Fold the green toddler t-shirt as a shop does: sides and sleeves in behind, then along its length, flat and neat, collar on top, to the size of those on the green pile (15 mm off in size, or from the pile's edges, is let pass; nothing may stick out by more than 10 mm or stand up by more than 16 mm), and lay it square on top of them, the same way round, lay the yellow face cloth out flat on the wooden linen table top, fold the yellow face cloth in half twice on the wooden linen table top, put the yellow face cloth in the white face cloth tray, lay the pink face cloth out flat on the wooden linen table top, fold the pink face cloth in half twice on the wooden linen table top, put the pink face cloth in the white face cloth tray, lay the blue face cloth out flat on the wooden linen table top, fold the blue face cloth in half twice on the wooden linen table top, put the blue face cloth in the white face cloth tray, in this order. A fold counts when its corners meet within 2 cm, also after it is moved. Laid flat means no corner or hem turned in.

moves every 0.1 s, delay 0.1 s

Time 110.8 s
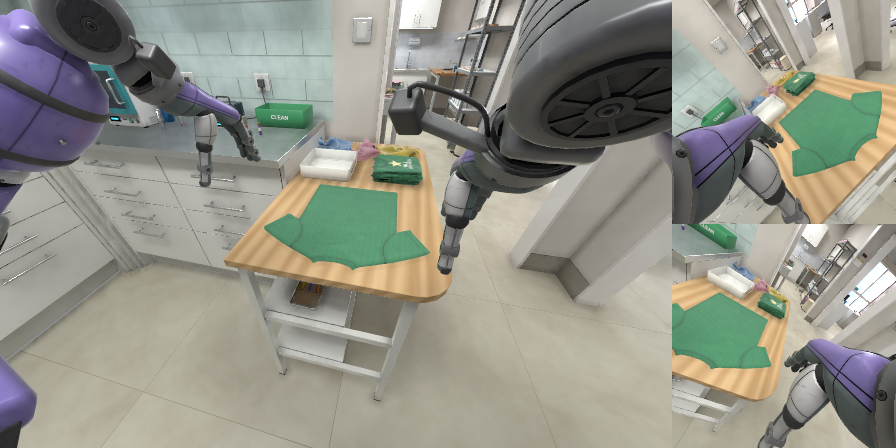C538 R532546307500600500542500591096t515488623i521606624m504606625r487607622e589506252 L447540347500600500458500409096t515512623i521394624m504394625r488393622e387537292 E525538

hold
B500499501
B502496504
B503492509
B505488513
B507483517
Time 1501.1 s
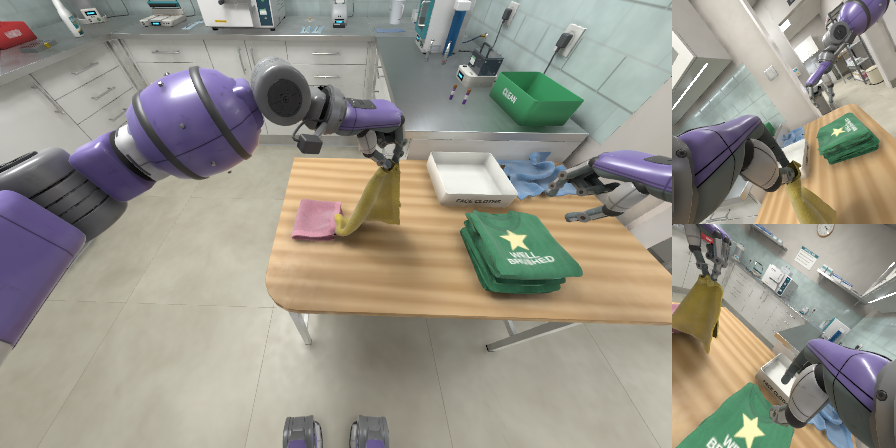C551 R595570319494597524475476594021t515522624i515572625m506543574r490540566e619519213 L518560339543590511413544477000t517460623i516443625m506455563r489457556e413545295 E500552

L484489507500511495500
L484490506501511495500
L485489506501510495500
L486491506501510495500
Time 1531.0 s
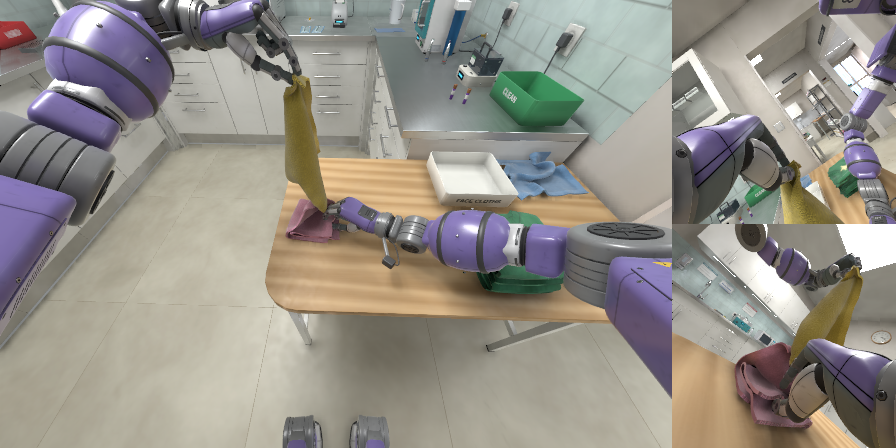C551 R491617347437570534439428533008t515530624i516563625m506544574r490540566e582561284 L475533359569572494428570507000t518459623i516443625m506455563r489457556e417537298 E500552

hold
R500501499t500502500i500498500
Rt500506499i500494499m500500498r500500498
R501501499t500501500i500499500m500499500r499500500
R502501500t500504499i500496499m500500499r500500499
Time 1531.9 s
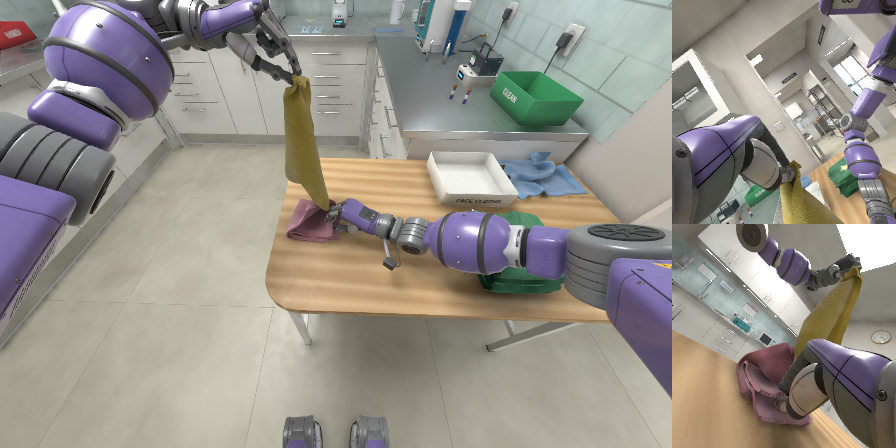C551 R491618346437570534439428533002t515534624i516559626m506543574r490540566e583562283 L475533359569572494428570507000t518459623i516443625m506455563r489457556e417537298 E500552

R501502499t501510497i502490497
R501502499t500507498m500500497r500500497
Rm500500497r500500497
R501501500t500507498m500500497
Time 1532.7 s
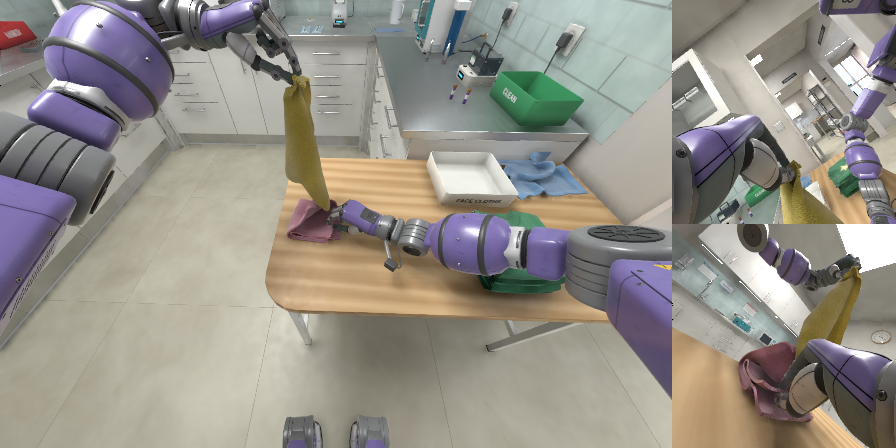C551 R492619346437570534439428533000t516539623i517555624m506544567r490540559e583562283 L475533359569572494428570507000t518459623i516443625m506455563r489457556e417537298 E500552

Rm500500497r500501498
Rm500501498r500501499
Rr500501499
Rm500501499r500501499
Rr500501499
R500496500
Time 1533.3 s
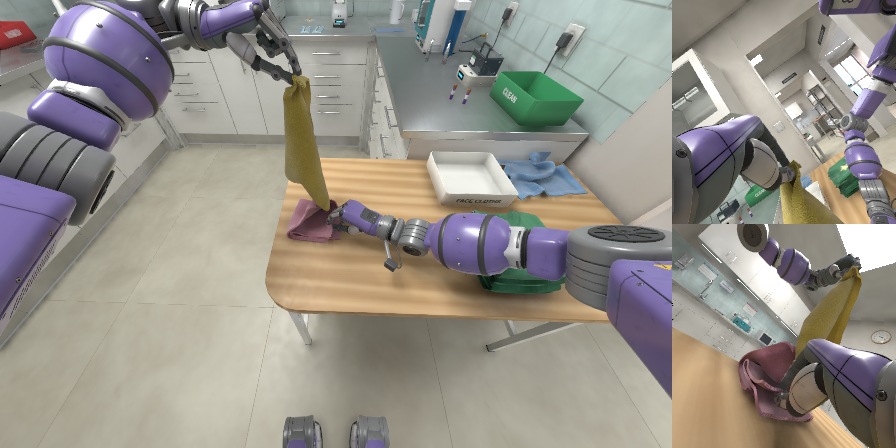C551 R492619346437570534439428533000t516539623i517555624m506545563r490542556e583562283 L475533359569572494428570507000t518459623i516443625m506455563r489457556e417537298 E500552

R500492500
R500489501
R500489501
R500489500
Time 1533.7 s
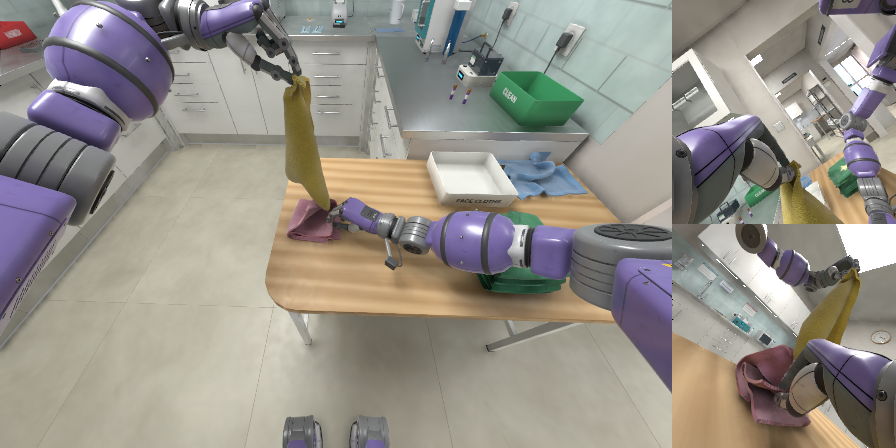C551 R492616346437570534439428533000t516539623i517555624m506545563r490543556e584561283 L475533359569572494428570507000t518459623i516443625m506455563r489457556e417537298 E500552

R501490500
R503492500
R507495500
R509496500e505491501
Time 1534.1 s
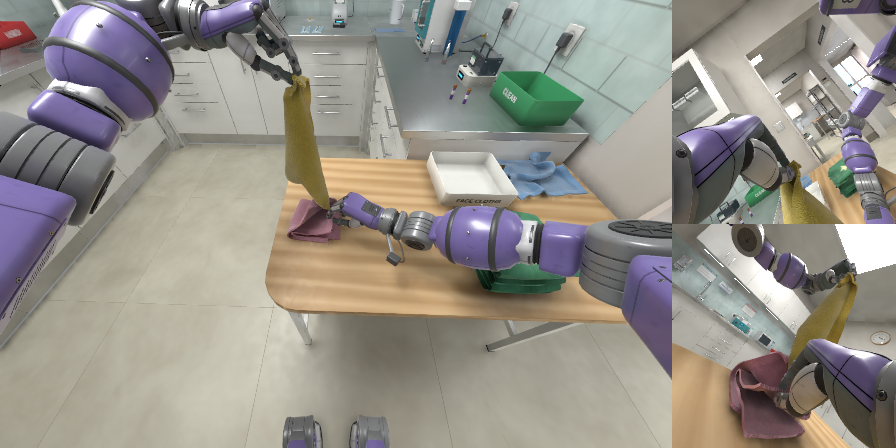C551 R492612346437570535439428533000t516539623i517555624m506545563r490543556e586559283 L475533359569572494429570507000t518459623i516443625m506455563r489457556e417537298 E500552

R509496500
R509497500
R509499500
R507503500
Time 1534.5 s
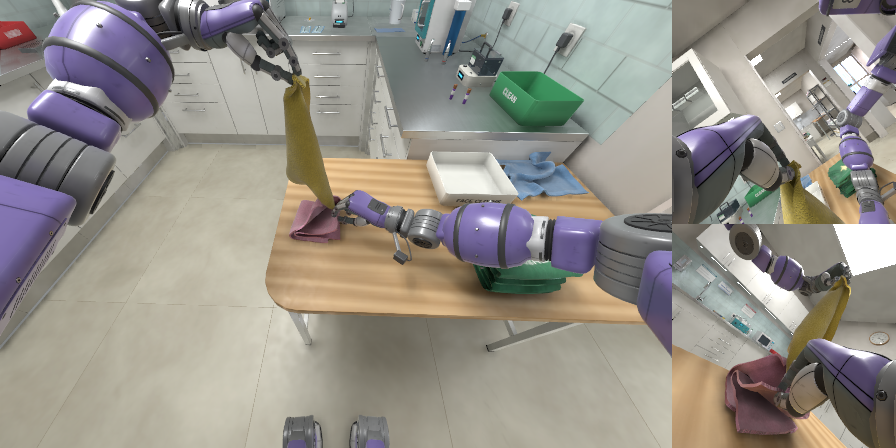C551 R496611346437570535439428533000t516539623i517555624m506545563r490543556e588556282 L475533359569572494429570507000t518459623i516443625m506455563r489457556e417537298 E500552

R504507500
R503510500
R503511500
R503511500
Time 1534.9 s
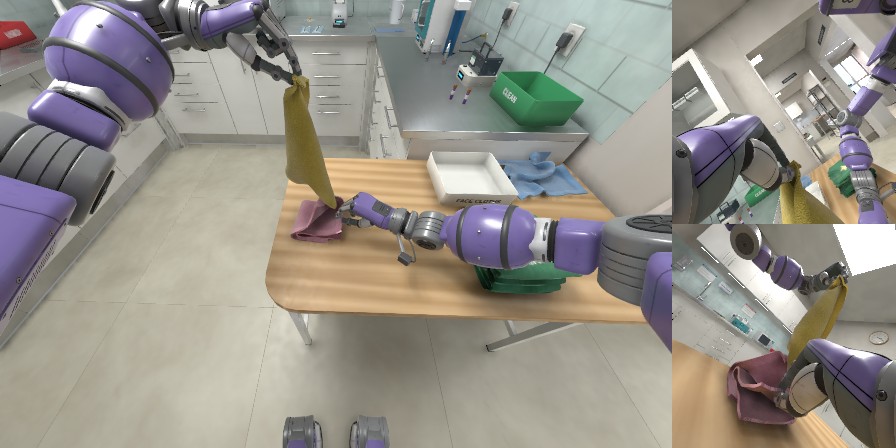C551 R498613346437570534439428533000t516539623i517555624m506545563r490543556e588556282 L475533359569572494428570507000t518459623i516443625m506455563r489457556e417537298 E500552

R503510500
R502506500
hold
hold
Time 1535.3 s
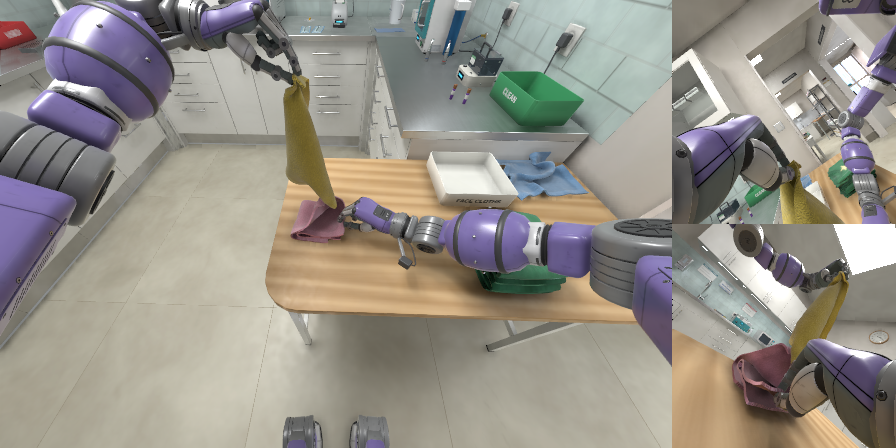C551 R499617346437570534439428533000t516539623i517555624m506545563r490543556e587558282 L475533359569572494428570507000t518459623i516443625m506455563r489457556e417537298 E500552

hold
hold
R500502500
R500504499
R500505499
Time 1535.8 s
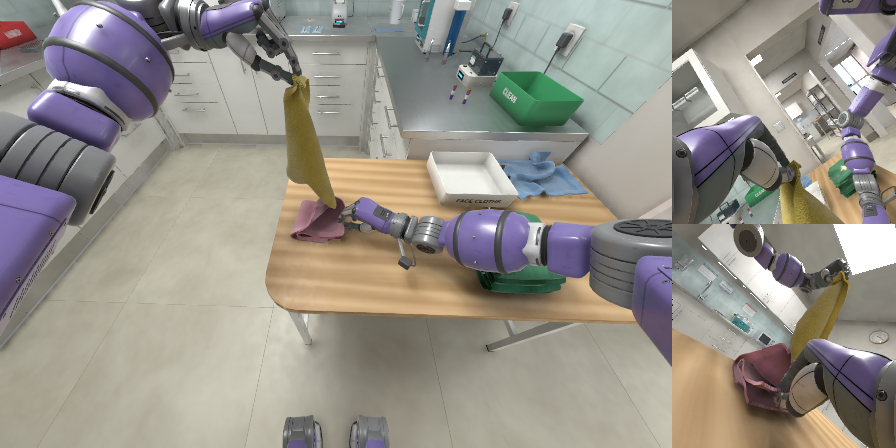C551 R499617346437570534439428533000t516539623i517555624m506545563r490543556e587558282 L475533359569572494428570507000t518459623i516443625m506455563r489457556e417537298 E500552

R500504499499500500500
hold
R499500501
R498498502t499504499i500495499m500500502r500499502
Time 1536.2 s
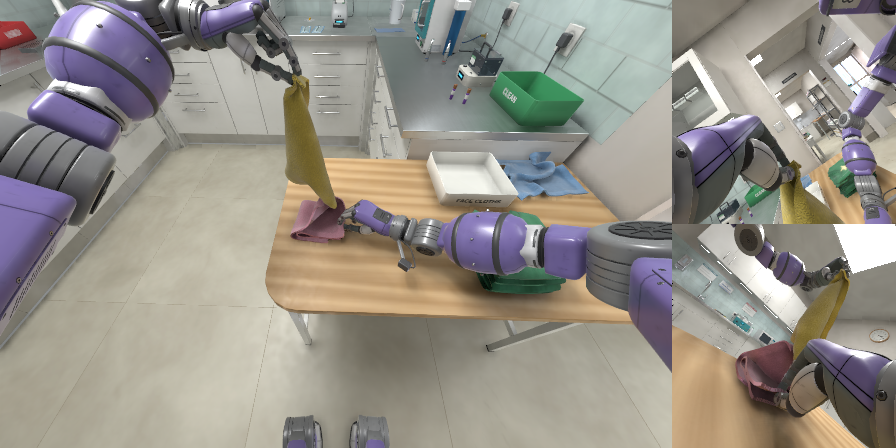C551 R499619346437570534439428534000t516539623i517555624m506545563r490543556e587559282 L475533359569572494428570507000t518459623i516443625m506455563r489457556e417537298 E500552

R497498501t499497500i499502500m500499505r500499505
R498498501t499493501i499507501m500497508r500498509
R499498501t499494501i499506501m500499508r500498508
R502498500t499494501i499506501m500500506r500499505
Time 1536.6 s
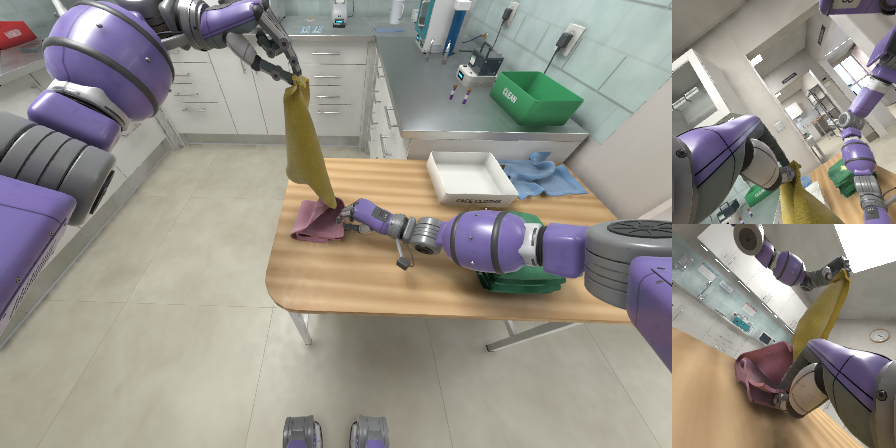C551 R499618346437570534439428534001t515535624i516559625m507543569r490541563e586558283 L475533359569572494428570507000t518459623i516443625m506455563r489457556e417537298 E500552

R505499499
R508500499m500500502r500500501
R508500499t501498500i500502500
R508500498i500501500
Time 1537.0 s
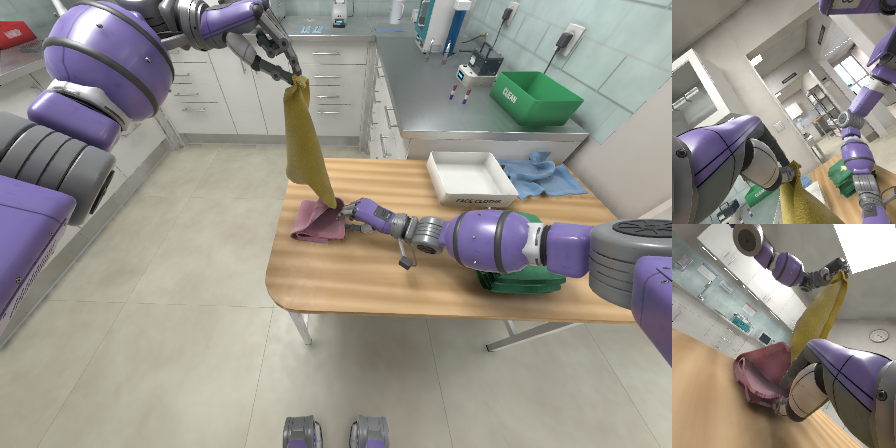C551 R501618346437570534439428533007t515531624i515563626m507543574r490540566e588558282 L475533359569572494428570507000t518459623i516443625m506455563r489457556e417537298 E500552

R507499498t500498500i499502500
R505495497500500497500i500501500
R502489495500500494500t500498500i500502500
R501486494500501492500
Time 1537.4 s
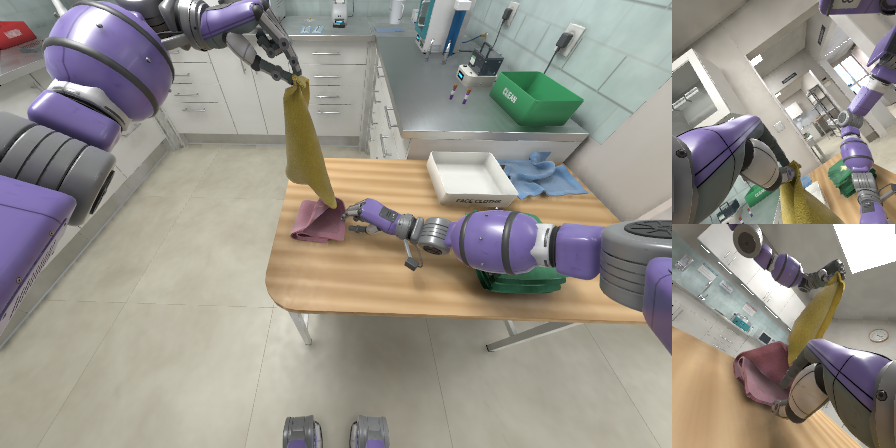C551 R503617345438571534438429534010t515529624i515565626m507543574r490540566e590556281 L475533359569572494428570507000t518459623i516443625m506455563r489457556e417537298 E500552

R501486493500501492500
R501492495500500494500
R500496498
L500500500
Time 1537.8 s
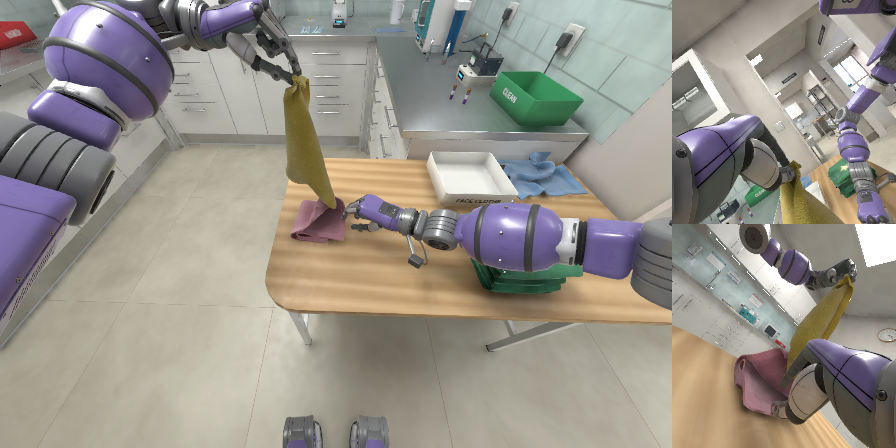C551 R504612343446577535431436534012t515527624i515566626m507543574r490540566e594552279 L475533359569572494429570507000t518459623i516443625m506455563r489457556e417537298 E500552

hold
hold
hold
R498499496501501498500t500499500i500501500
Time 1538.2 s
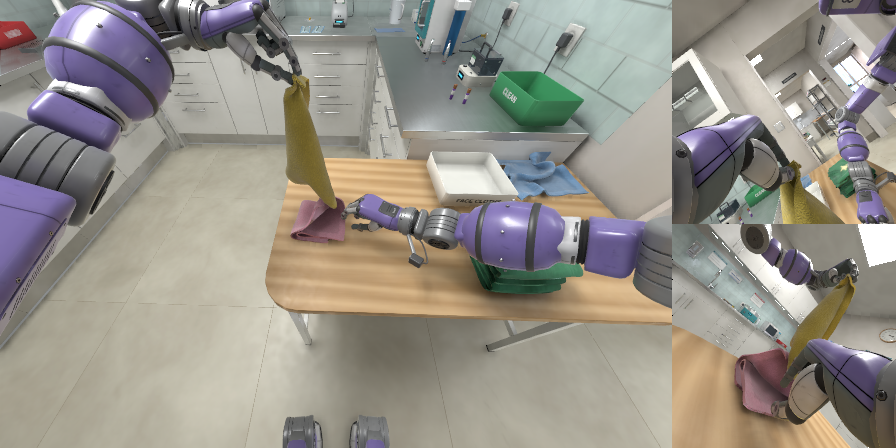C551 R504612343446577534431436534012t515527624i515566626m507543574r490540566e594552279 L475533359569572494428570507000t518459623i516443625m506455563r489457556e417537298 E500552

R497497492501501495500t500498500i500502500
R496496488502501492500
R495495486503501490500t500498500i500502500
R493496484503501489500t500498500i500502500
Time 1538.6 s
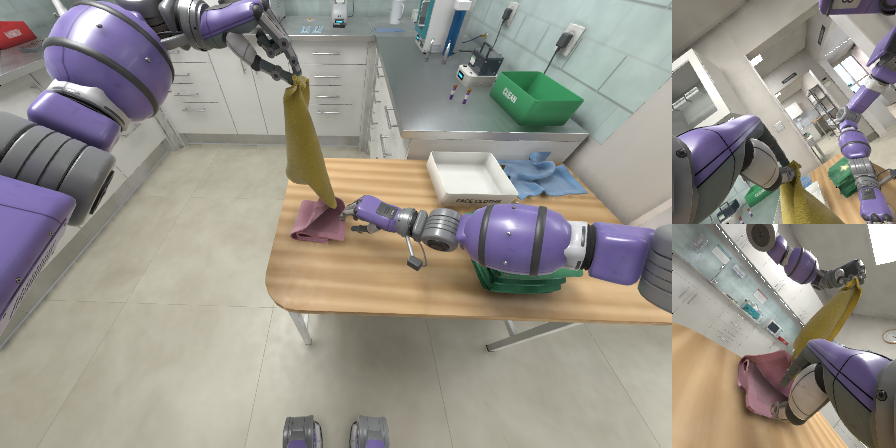C551 R503611340451580536427440534014t515526624i515567626m507543574r490540566e596554276 L475533359569572494429570507000t518459623i516443625m506455563r489457556e417537298 E500552

R493496483503501488500t500498500i500503500
R492496484503501487500t500497500
R492497486504501487500i499502500
R492498489505501487500t500497500i499502500
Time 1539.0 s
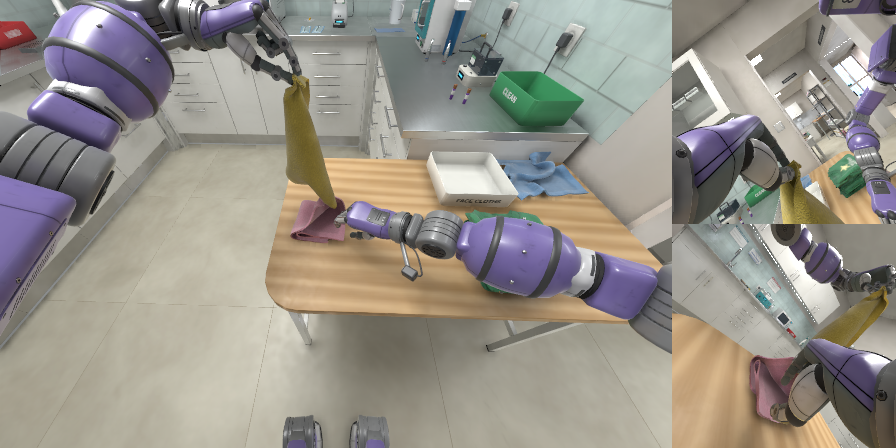C551 R500610333466585540419452532018t515524624i516570626m507543574r490540566e597564267 L475533359569572494429570507000t518459623i516443625m506455563r489457556e417537298 E500552

R491500490507500487500i500502500e489518495
R489501491509498488500t500498500i500503500
R487503492510497488500t500498500
R485505494510497489500i500502500
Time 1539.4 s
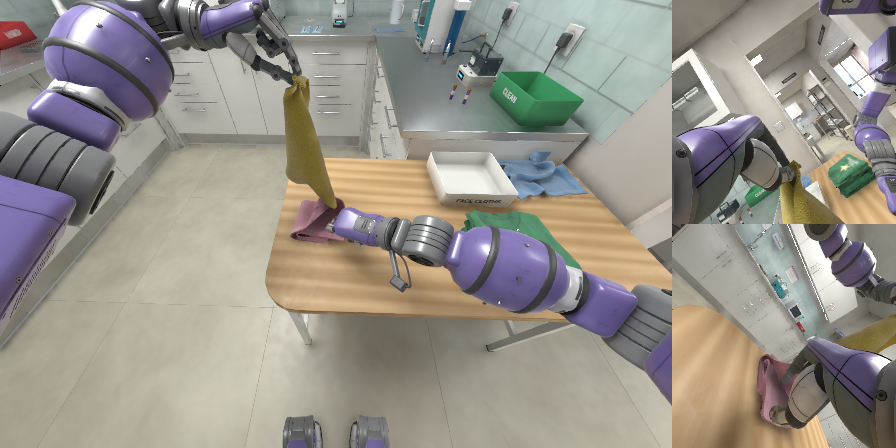C551 R497610329481586548411464528022t515521624i515573626m507543574r490540566e593571265 L475533359569572494428570507000t518459623i516443625m506455563r489457556e417537298 E500552

R482506494511496490500t500498500i500502500
R482508495511496490500
R481508496510496490500t500498500i500502500
R480510497509497490500
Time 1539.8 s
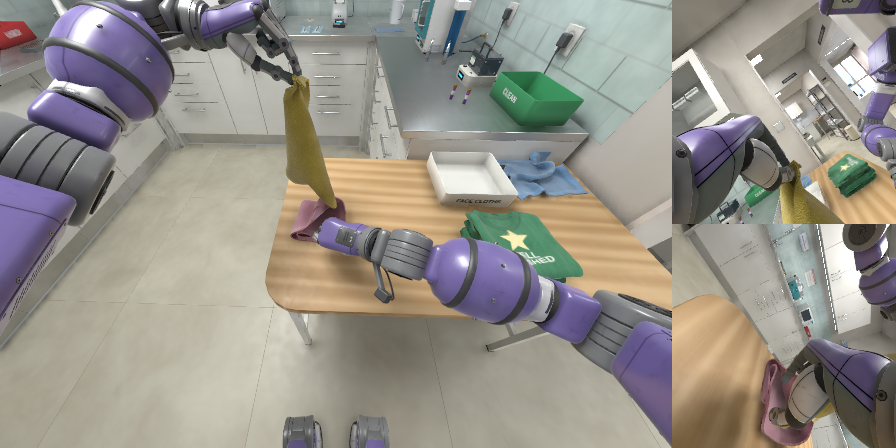C551 R491612328491579560405475519025t515519624i515575626m507543574r490540566e587577266 L475533359569572494428570507000t518459623i516443625m506455563r489457556e417537298 E500552

R480510499509497491500t501498500
R482510500508497492500i500501500
R483510501508497493500
R485509501507497494500t500499500
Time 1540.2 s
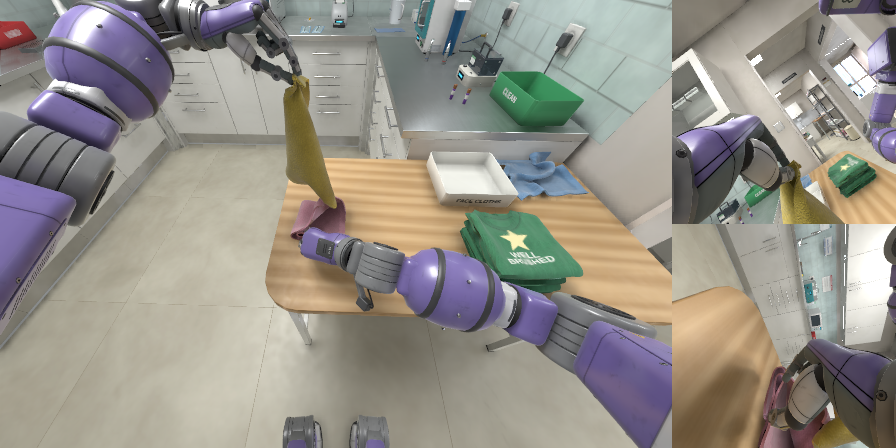C551 R483616327498572569402485512028t515517624i515577626m507543574r490540566e579582268 L475533359569572494428570507000t518459623i516443625m506455563r489457556e417537298 E500552

R487508501505498495500
R492504501
R497502500501500499500
hold
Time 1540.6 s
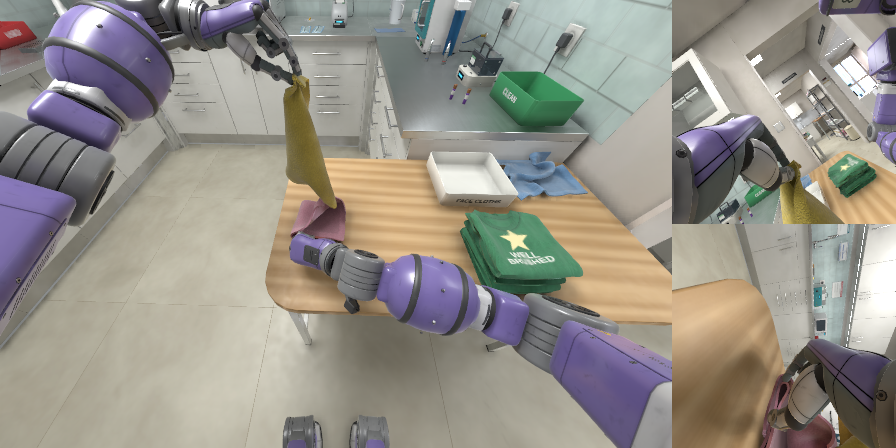C551 R478618328501567574401491509029t515516624i515577626m507543574r490540566e573585269 L475533359569572494428570507000t518459623i516443625m506455563r489457556e417537298 E500552

hold
R501501503502498499500
R501502506504497499500t500501500
R501503508504497498500
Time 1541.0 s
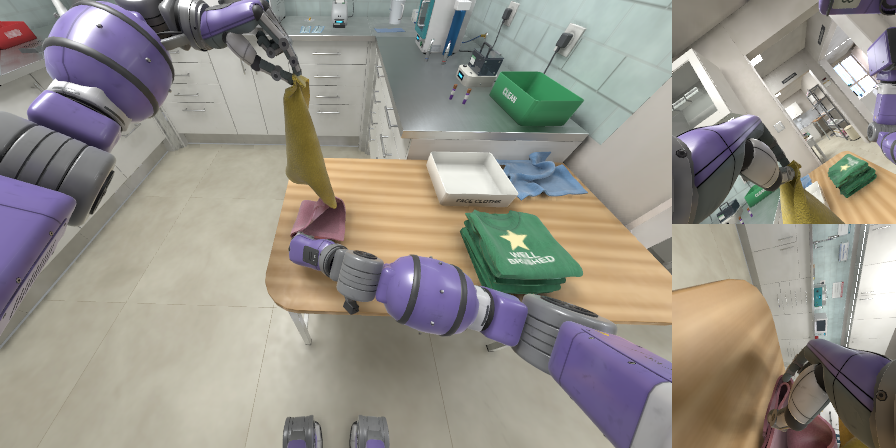C551 R478619328500566575401492508029t515516624i515577626m507543574r490540566e573585269 L475533359569572494428570507000t518459623i516443625m506455563r489457556e417537298 E500552

R500503507504497498500i500499500
R500502507505497498500
R501503507505497499500
R502503507505497498500
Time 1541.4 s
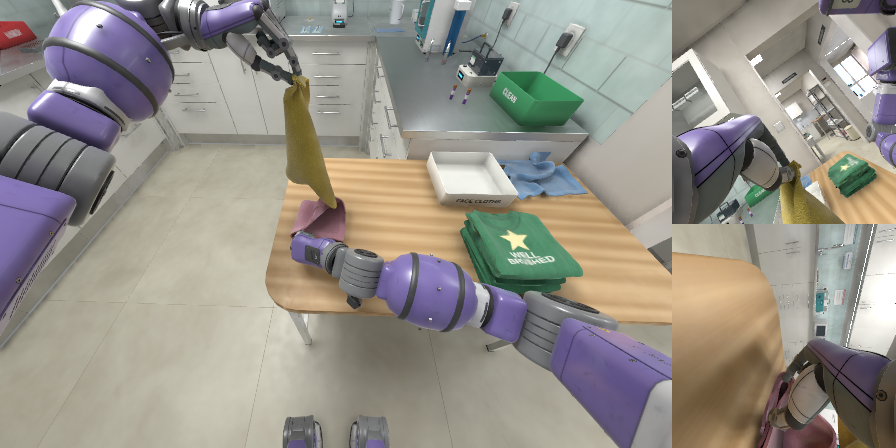C551 R478620332499561579400494503028t515517624i515576626m507543574r490540566e573584269 L475533359569572494428570507000t518459623i516443625m506455563r489457556e417537298 E500552

R501503506504497499500
R500502504503498501500
R501502502501499503500
R501501501500500505500
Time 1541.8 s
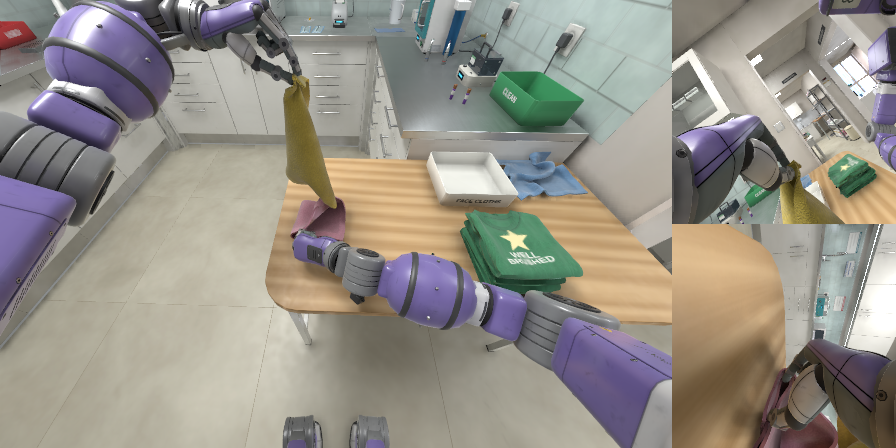C551 R479620334496556583400495499027t515517624i515576626m507543574r490540566e573584269 L475533359569572494428570507000t518459623i516443625m506455563r489457556e417537298 E500552

R501501501500501505500
R500502500500501505500
R500502500500501505500
R499501501500503503500t500501500
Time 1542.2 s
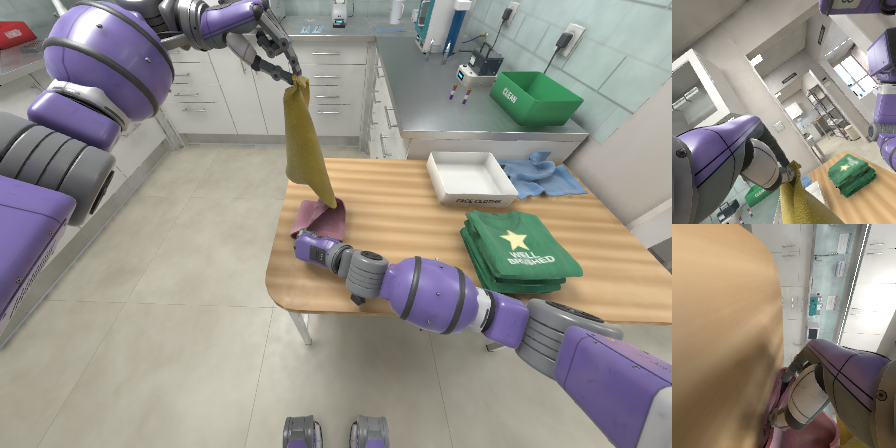C551 R479621334493556583401489499027t515517624i515576626m507543574r490540566e574586266 L475533359569572494428570507000t518459623i516443625m506455563r489457556e417537298 E500552

R499501502500507501500
R499500502500509500500
R499500502500509499500
R499500502500509499500
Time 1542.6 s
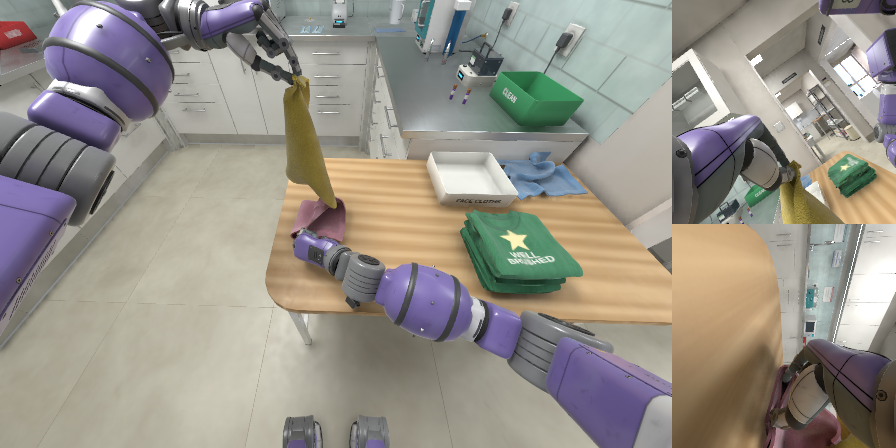C551 R479621335498556583401486507026t514518624i515576626m507543574r490540566e571589263 L475533359569572494428570507000t518459623i516443625m506455563r489457556e417537298 E500552

R499500502500509500500t501500501
R499501502500509500500
R499500502500509500500
R499500502500509499500t502499500
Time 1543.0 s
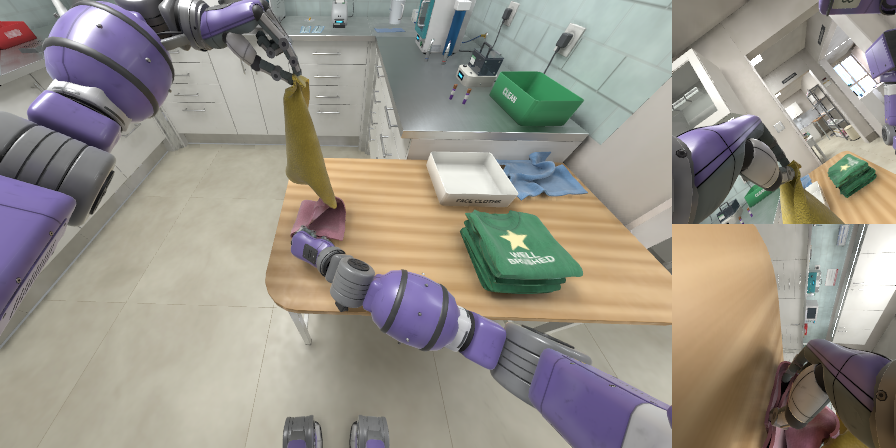C551 R479621336510556582403487521026t514518625i515576626m507543574r490540566e564594259 L475533359569572494428570507000t518459623i516443625m506455563r489457556e417537298 E500552

R499500502500508499500
R499501502500505500500
hold
R500500500
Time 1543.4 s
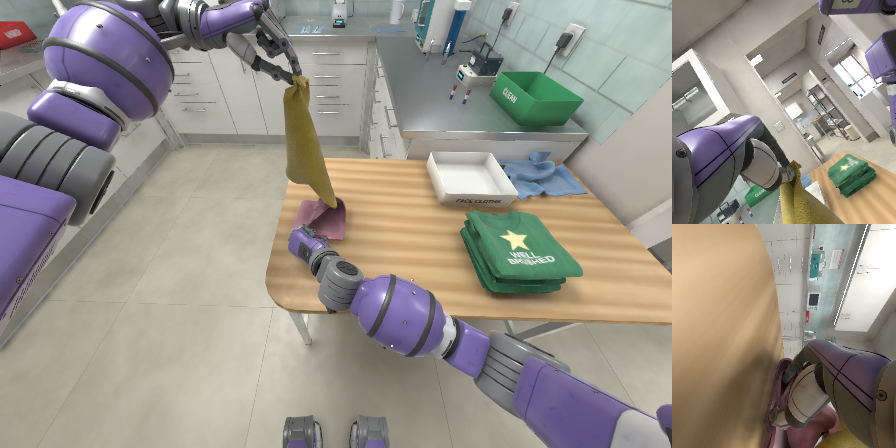C551 R479621337518556581405487530027t515518625i515576626m507543574r490540566e560596258 L475533359569572494428570507000t518459623i516443625m506455563r489457556e417537298 E500552

hold
hold
R500501500500501498500
R499502500500502497500
R499502500500502497500
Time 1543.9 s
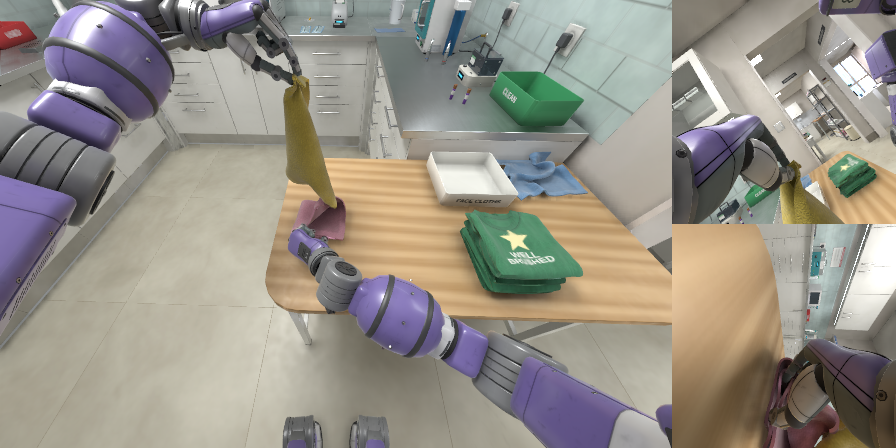C551 R479621337520556581405489531027t515518625i515576626m507543574r490540566e559596258 L475533359569572494428570507000t518459623i516443625m506455563r489457556e417537298 E500552

R499502500499501497500t501498500i500501500
hold
R499501501500500499500t502497500i500502500
R499501501500499499500t502496500i500503500
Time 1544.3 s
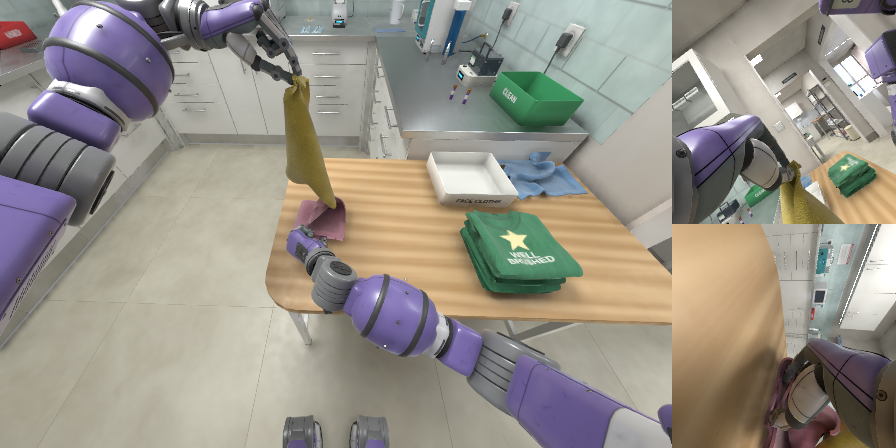C551 R479622337522556580406492532028t514517624i515577626m507543574r490540566e558596258 L475533359569572494428570507000t518459623i516443625m506455563r489457556e417537298 E500552

R498500500
R499500500500499500500t503495500i500504500
R498501500500498500500i500504499
Rt502495499i500505499
